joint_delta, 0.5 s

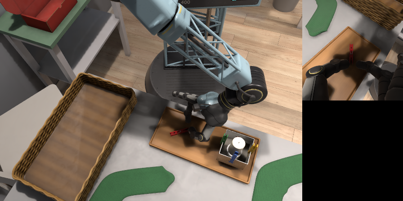R joints 34 64 57 120 -95 85 -115, 626 -55 40, 10 -60 -80, -97 -25 6, 15, tips 0 -20 158, 30 124 157, 0 19 161, -30 125 157. Torso joints 512. Camera 1000 -106 889, -49 -9 -87, -3 100 -9

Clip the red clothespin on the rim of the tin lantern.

R490503491498498506488500t500500500i500500501m500499500r500500500
